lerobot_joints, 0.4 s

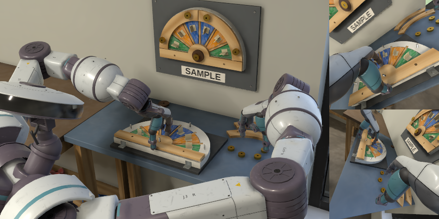R joints 137 36 -95 77 126 -68 -51, 846 -89 950, 0 1 -100, 5 100 1, 60, tips 21 3 154, 21 113 155, 9 54 93. L joints 145 54 -104 130 64 -89 98, 657 191 898, -4 0 -100, -92 -38 3, 50, tips 22 -10 153, 22 -106 154, 9 -55 78. Torso joints 267. Camera -110 -924 1755, 51 72 -48, 80 -60 -5
{"right_j1.pos": 137.0, "right_j2.pos": 36.4, "right_j3.pos": -94.9, "right_j4.pos": 77.0, "right_j5.pos": 126.1, "right_j6.pos": -67.8, "right_j7.pos": -51.4, "right_grip.pos": 51, "right_thumb_x.pos": 21.1, "right_thumb_y.pos": 3.1, "right_thumb_z.pos": 153.7, "right_index_x.pos": 21.1, "right_index_y.pos": 112.8, "right_index_z.pos": 155.0, "right_middle_x.pos": 8.5, "right_middle_y.pos": 54.4, "right_middle_z.pos": 92.8, "left_j1.pos": 145.3, "left_j2.pos": 54.4, "left_j3.pos": -104.0, "left_j4.pos": 130.3, "left_j5.pos": 64.3, "left_j6.pos": -89.5, "left_j7.pos": 98.4, "left_grip.pos": 42, "left_thumb_x.pos": 21.7, "left_thumb_y.pos": -9.8, "left_thumb_z.pos": 153.3, "left_index_x.pos": 21.5, "left_index_y.pos": -105.6, "left_index_z.pos": 154.5, "left_middle_x.pos": 8.9, "left_middle_y.pos": -55.3, "left_middle_z.pos": 78.5, "t1.pos": 267.3}

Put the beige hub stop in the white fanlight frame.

{"right_j1.pos": 137.0, "right_j2.pos": 36.4, "right_j3.pos": -94.9, "right_j4.pos": 77.0, "right_j5.pos": 126.1, "right_j6.pos": -67.8, "right_j7.pos": -51.4, "right_grip.pos": 50, "right_thumb_x.pos": 21.1, "right_thumb_y.pos": 3.2, "right_thumb_z.pos": 153.7, "right_index_x.pos": 21.1, "right_index_y.pos": 113.0, "right_index_z.pos": 155.0, "right_middle_x.pos": 8.5, "right_middle_y.pos": 54.8, "right_middle_z.pos": 93.0, "left_j1.pos": 145.0, "left_j2.pos": 54.3, "left_j3.pos": -104.3, "left_j4.pos": 131.1, "left_j5.pos": 62.4, "left_j6.pos": -89.7, "left_j7.pos": 99.3, "left_grip.pos": 29, "left_thumb_x.pos": 22.9, "left_thumb_y.pos": -26.0, "left_thumb_z.pos": 152.4, "left_index_x.pos": 22.8, "left_index_y.pos": -91.2, "left_index_z.pos": 154.0, "left_middle_x.pos": 8.9, "left_middle_y.pos": -54.9, "left_middle_z.pos": 79.2, "t1.pos": 267.2}
